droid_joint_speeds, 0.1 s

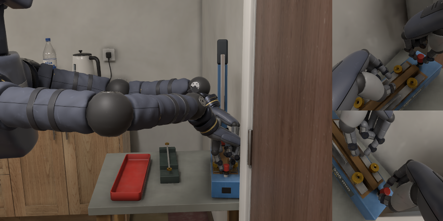R joints 91 31 -100 81 -118 53 -129, 681 -124 89, 3 1 -100, 98 19 3, 4, tips 17 33 124, 16 59 125, 6 45 62, -10 43 56, -22 42 51. L joints 74 10 -63 50 78 -57 5, 704 -27 106, -14 -30 -94, -84 54 -5, 2, tips 15 -34 124, 16 -59 125, 6 -43 70, -10 -41 62, -21 -40 57. Torso joints 679. Base. Camera 375 -1163 525, 13 96 -24, 99 -14 -2

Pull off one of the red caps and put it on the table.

[-0.02, 0.02, -0.01, 0.01, -0.02, -0.03, 0.01, 1.00, 0.000, 0.000, 0.000, -0.005, 0.012, 0.000, 0.000, 0.000, 0.000, 0.000, 0.000, 0.000, 0.000, 0.000, 0.000, 0.28, 0.38, -0.62, 0.66, -1.00, -0.12, 0.46, 0.84, 0.000, 0.000, 0.000, 0.000, 0.000, 0.000, 0.000, 0.003, 0.015, 0.001, -0.003, 0.014, 0.000, 0.000, 0.000, 0.015, 0.000, 0.000, 0.00]
